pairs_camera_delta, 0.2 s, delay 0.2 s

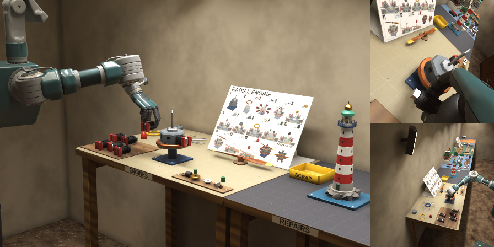R -148 8 2282, 1 98 22, 83 11 -55, 28, tips 15 26 124, 24 69 125, 6 68 125, -10 41 58, -21 41 52. Base. Camera 1433, 0 -98 -22

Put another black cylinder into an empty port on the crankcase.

position x=+36 y=-28 z=-103 rotation rx=+0.3 ry=-7.7 rz=-1.2 grip=-15 thumb thumb_x=+2 thumb_y=+18 thumb_z=-5 index index_x=-1 index_y=-9 index_z=-2 middle middle_x=+0 middle_y=-10 middle_z=-3 ring ring_x=-1 ring_y=+1 ring_z=-1 little little_x=+0 little_y=+1 little_z=-2 | base forward=+0 left=+0 turn_left=+0.0
